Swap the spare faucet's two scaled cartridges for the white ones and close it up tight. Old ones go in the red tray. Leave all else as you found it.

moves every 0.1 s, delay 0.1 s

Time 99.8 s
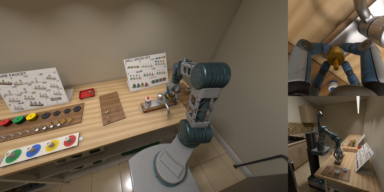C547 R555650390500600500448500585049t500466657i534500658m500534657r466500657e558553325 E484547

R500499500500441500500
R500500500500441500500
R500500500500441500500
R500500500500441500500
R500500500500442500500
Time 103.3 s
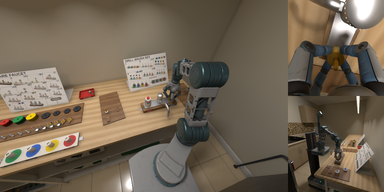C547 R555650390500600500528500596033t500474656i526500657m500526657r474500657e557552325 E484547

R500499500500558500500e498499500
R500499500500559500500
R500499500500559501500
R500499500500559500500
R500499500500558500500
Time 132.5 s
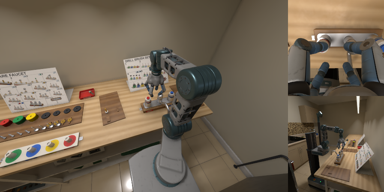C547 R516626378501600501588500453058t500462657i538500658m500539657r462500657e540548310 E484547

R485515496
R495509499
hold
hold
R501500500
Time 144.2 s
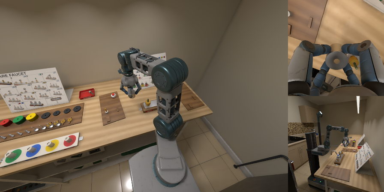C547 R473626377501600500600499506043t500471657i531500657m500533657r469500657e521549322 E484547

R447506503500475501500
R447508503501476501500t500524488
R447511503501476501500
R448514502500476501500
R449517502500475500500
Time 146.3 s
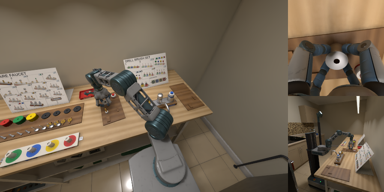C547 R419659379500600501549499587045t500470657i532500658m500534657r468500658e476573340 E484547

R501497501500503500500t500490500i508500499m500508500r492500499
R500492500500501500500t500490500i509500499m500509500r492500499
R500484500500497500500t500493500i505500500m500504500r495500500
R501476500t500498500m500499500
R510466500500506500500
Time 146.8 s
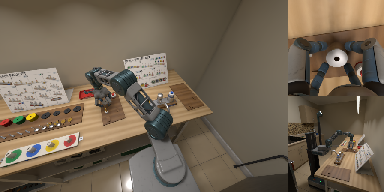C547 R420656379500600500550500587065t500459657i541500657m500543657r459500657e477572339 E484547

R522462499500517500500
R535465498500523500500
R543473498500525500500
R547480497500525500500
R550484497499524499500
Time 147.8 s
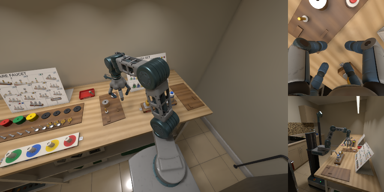C547 R459632377499600500595500531063t500459657i541500658m500541657r459500658e510552328 E484547

R552497497500525499500
R553498497499524499500
R552500497499524500500
R551502498499524500500
R551505498500524499500
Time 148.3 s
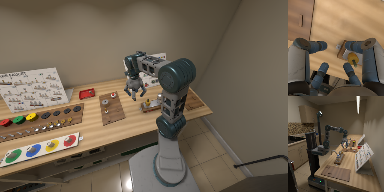C547 R487631376500600500599500486063t500459657i541500658m500541657r459500658e529549319 E484547

R545509498500522499500
R535513498500518499500
R520519499499510500500
R507524500
R501527500500500499500
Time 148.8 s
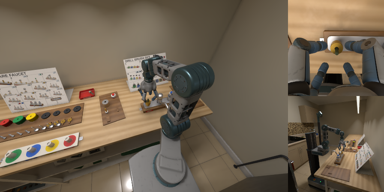C547 R507637375500600500588500453063t500459657i541500658m500541657r459500658e537548314 E484547

R499527499
R499523499
R500518500
R500511500
hold
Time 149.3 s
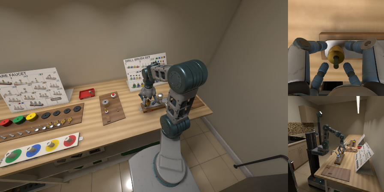C547 R507650375501600500588499453063t500459657i541500658m500541657r459500658e534549319 E484547

R500500500
hold
Rt500504500i495500500m500495500r505500500
hold
Rt500504500i495500500r505500500
Rt500504500i495500500m500495500r505500500
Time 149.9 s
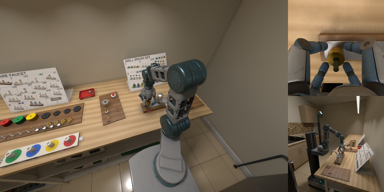C547 R507651375500600500588500453056t500462657i538500658m500538657r462500658e534549319 E484547

Rt500504500i495500500r505500500
Rt500504500i495500500m500496500r505500500
Rt500504500i495500500m500496500r505500500
Rt500504500i495500500m500496500r505500500
Rt500504500i495500500m500496500r505500500
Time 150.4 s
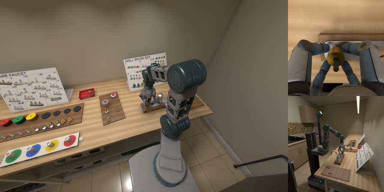C547 R507651375500600500588500453045t500468657i531500658m500532657r469500657e534549319 E484547

Rt500504500i495500500m500496500r505500500
Rt500504500i499500500m500496500r500500499
Rt500502500m500501500r500500499
Rt500508496i484500493m500486494r516500493
Rt500517491i470500484m500472485r530500485
R500500500500496500500t500524487i461500476m500463477r539500477
R500499500500476500500m500464478
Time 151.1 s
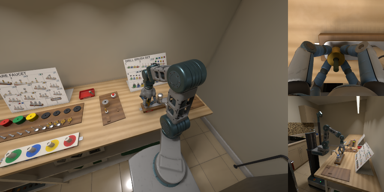C547 R507651375500600500588500453034t500474656i526500657m500527657r473500657e534549319 E484547

R500499500500454500500i463500477
R500499500500443501500e510501503
R500499500500441501500
R500499500500440500500
R500499500500440500500
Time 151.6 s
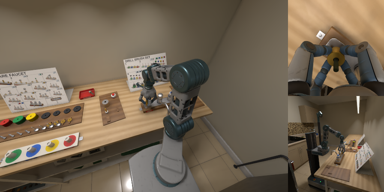C547 R507651375500600500596500528033t500474656i526500657m500526656r474500657e537549320 E484547

R500499500500440500500
R500499500500441500500
R500499500500441500500
R500499500499440500500
R500499500499440500500
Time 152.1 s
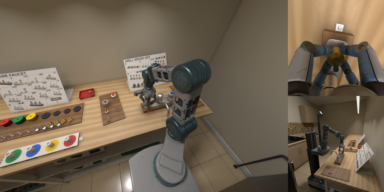C547 R507651375500600501520499598033t500474656i526500657m500526656r474500657e539550321 E484547

R500499500500441500500
R500499500500441500500
R500499500500440500500
R500499500500440500500
R500499500500440500500
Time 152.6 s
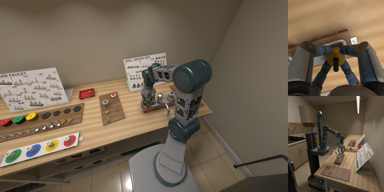C547 R507651375500600500423500563033t500474656i526500657m500526656r474500657e541550322 E484547

R500499500500441499500
R500499500500441499500
R500499500500440500500
R500499500500440500500
R500499500500441500500e505503500
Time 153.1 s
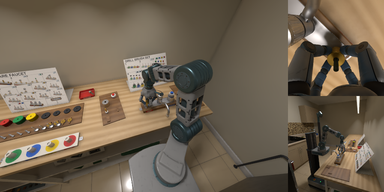C547 R507651375500600500408500461033t500474656i526500657m500526656r474500657e542551322 E484547

R500499500500441500500
R500499500501440500500
R500499500501444500500
R500499500500465500500
R500499500500487500500
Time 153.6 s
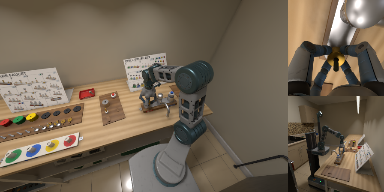C547 R507651375500600500490500400033t500474656i526500657m500526656r474500657e543552322 E484547

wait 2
R500499500500500500500
hold
Rt500511495i480500490m500481491r520500491
R500499500500502500500t500499500i500500499m500499500r501500500
R500499500500503500500t500498500i502500500m500502500r498500500
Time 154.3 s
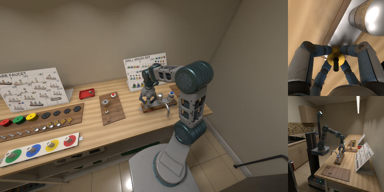C547 R507651375500600500502500400033t500474656i526500657m500526656r474500657e543552322 E484547

R500499500501504500500t500496500i504500500m500504500r496500500
R500500500501516500500t500497500i503500500m500504500r496500500
R500500500500538500500
R500500500500555500500t500498500i503500500m500502500r497500500
R501500500500561500500t500498501i503500500m500502500
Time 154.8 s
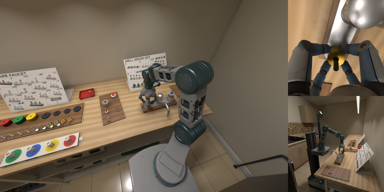C547 R507650375500600500474500404043t500469656i531500657m500531657r469500657e543552322 E484547

R500500500500561500500t500498501r498500500
R500500500499561500500t500498501
R500500500500561500500i501500500m500501500
R500500500500561500500
R500500500500561500500e501501500
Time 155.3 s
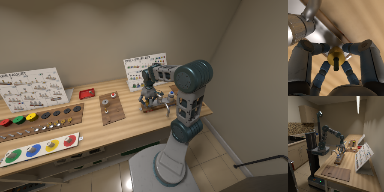C547 R507650375500600500402500481047t500467657i534500657m500533657r467500657e542551322 E484547

R500500500500561500500
R501500500500561500500
R499500500500560501500
R499500500500560501500
R501500500500561500500
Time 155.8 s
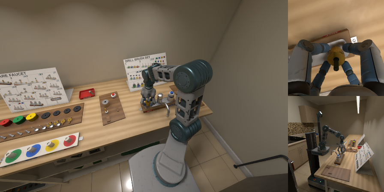C547 R507650375500600500449500586048t500466658i534500657m500534657r467500658e541550321 E484547

R500500500500561500500
R500500500500561500500
R500499500500561500500
R500500500500561500500
R500500500500561500500e499499499
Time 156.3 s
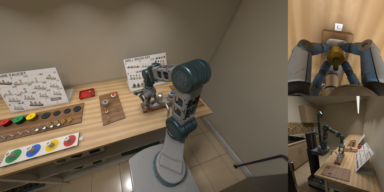C547 R507650375500600500545500589048t500466658i534500657m500534657r467500658e538549321 E484547

R500500500500561500500
R501500500500561500500
R500500500500560500500
R500500500500547500500
R500499500501524500500
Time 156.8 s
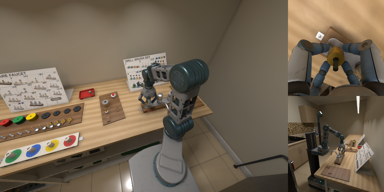C547 R508650375500600499600500499048t500466658i534500657m500534657r467500658e537549320 E484547

hold
hold
hold
R500501500500498500500t500505500i495500500m500496500r505500500
R500500500500497500500
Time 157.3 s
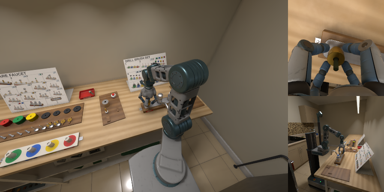C547 R507650375500600500598500478048t500466658i534500657m500534657r467500658e536549319 E484547

R500500500500497500500t500505500i495500500m500496500r505500500
R500500500500496500500t500505500i495500500m500496500r505500500
R500500500500496500500t500503500i495500500m500496500r501500500
R501500500500493500500t500500499i499500500m500499500
R501500500500473500500t500510496i486500494m500487495r515500494
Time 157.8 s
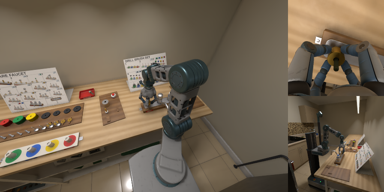C547 R507650375500600500599500484038t500472658i528500658m500529658r471500658e536549320 E484547

R500500500500452500500t500518491i475500487m500476488r527500486
R500500500500442500500t500520491i472500485m500473486r530500484
R500499500500439500500t500522489i469500482m500470483r532500481
R500499500500439500500t500523488i466500480m500467481r535500479
R501499500500439500500t500524487i465500478m500466479r537500477
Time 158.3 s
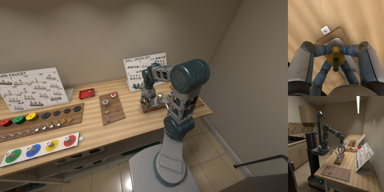C547 R507650375500600500572500569033t500474657i526500657m500526656r473500657e538549320 E484547

R501499500500439500500
R501499500500439500500
R500499500500439499500
R500499500500439499500
R500499500500439500500e506503503
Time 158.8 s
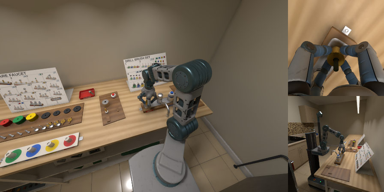C547 R507650375500600500481500598033t500474656i526500657m500526656r474500657e540550321 E484547

R501499501500439500500
R501499501500439500500
R500499501500439499500
R500499501500439500500
R500499500500439500500
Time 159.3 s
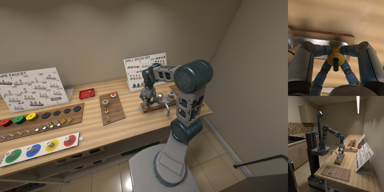C547 R507650375500600500403500526033t500474656i526500657m500526656r474500657e542551322 E484547

R500499500500439500500
R500499500500439500500
R500499500501439500500
R500499500501439500500
R500499500500439500500
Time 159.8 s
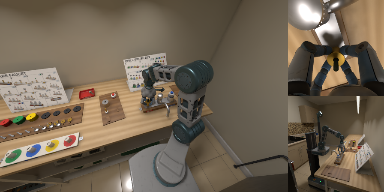C547 R507650375500600500443500418033t500474656i526500657m500526656r474500657e543551322 E484547

R500499500500443500500
R500499500500464500500
R500499500501486500500
Rt500521489i468499481m499469482r534499480
Rt500516493i475499487m499476488r526499487
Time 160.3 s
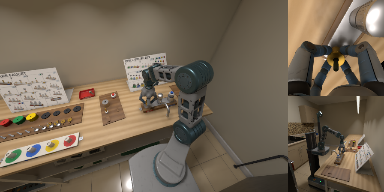C547 R507650375500600500505500400033t500474656i526500657m500526656r474500657e543551322 E484547

Rt500518492i473499485m499474486r528499485
Rt500517493i475499487m499476488r527499486
R500499500500501500500t500509496i487499494m500487494r514499494
R500499500500502500500t500500499i499500500m500499500r501500500
R500499500500503500500t500498500i502500500m500502500r498500500
R500499500500504500500t500496500i504500500m500504500r496500500
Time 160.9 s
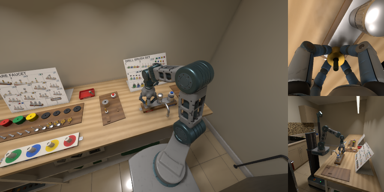C547 R507650375500600500503500400036t500472657i527500657m500528657r472500658e543551322 E484547

R500500500500516500500t500496500i504500500m500504500r496500500
R500500500500538500500
R500500500500555500500t500498500i503500500m500502500r497500500
R500500500500560500500t500498500m500502500e500501501
R500500500500561500500i502500500
